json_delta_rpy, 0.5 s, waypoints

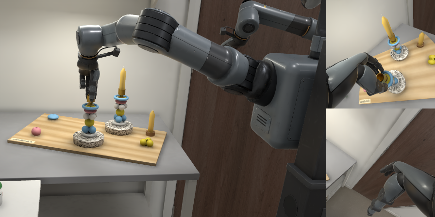R 498 86 1091, 0 0 -100, 100 0 0, 96, tips 17 -13 122, 29 106 123, 6 107 125, -18 107 121. L 405 597 984, -21 -1 -98, -98 4 21, 35, tips 17 -21 123, 26 -73 125, 6 -73 125, -13 -41 66. Base. Camera -884 686 1382, 92 -25 -31, -22 -97 11

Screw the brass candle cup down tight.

{"right": {"position": {"x": 0.3, "y": -0.1, "z": -0.2}, "rotation": {"roll": 0.0, "pitch": -0.1, "yaw": 0.0}, "thumb": {"thumb_x": 0.0, "thumb_y": 0.1, "thumb_z": 0.0}}, "left": {"position": {"x": 1.7, "y": 0.1, "z": -0.8}, "rotation": {"roll": 1.4, "pitch": 0.2, "yaw": 58.4}, "thumb": {"thumb_x": 0.1, "thumb_y": -0.1, "thumb_z": 0.0}, "index": {"index_x": -0.4, "index_y": -0.5, "index_z": 0.0}, "middle": {"middle_x": 0.0, "middle_y": -0.1, "middle_z": 0.0}, "ring": {"ring_x": -0.2, "ring_y": 0.0, "ring_z": 0.5}}}
